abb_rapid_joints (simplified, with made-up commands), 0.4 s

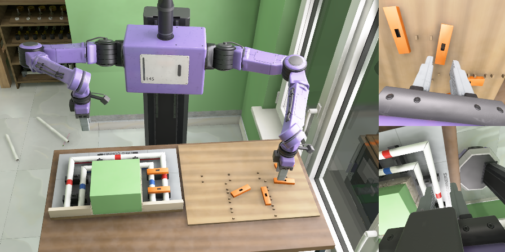R joints 116 78 81 127 61 124 -89, 384 -288 203, 0 -1 -100, -99 -11 0, 31. L joints 109 77 61 93 -57 -95 -50, 485 469 64, 0 -1 -100, 100 -5 0, 33. Torso joints 701. Base. Camera 1578 57 1349, -72 3 -69, 0 100 4
T_ROB_R: MoveAbsJ [115.6,77.7,80.7,127.5,60.9,123.8,-88.8], v10, fine, tool0;
T_ROB_R: g_MoveTo 31.4;
T_ROB_L: MoveAbsJ [109.0,77.3,61.0,93.0,-57.4,-94.9,-49.8], v10, fine, tool0;
T_ROB_L: g_MoveTo 33.2;
Set_torso [700.7];
Set_base [0.0,0.0,0.0];

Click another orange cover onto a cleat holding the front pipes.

T_ROB_R: MoveAbsJ [115.6,77.6,80.7,127.5,60.8,123.8,-88.8], v10, fine, tool0;
T_ROB_L: MoveAbsJ [107.8,77.6,60.1,92.0,-58.8,-92.5,-52.1], v50, fine, tool0;
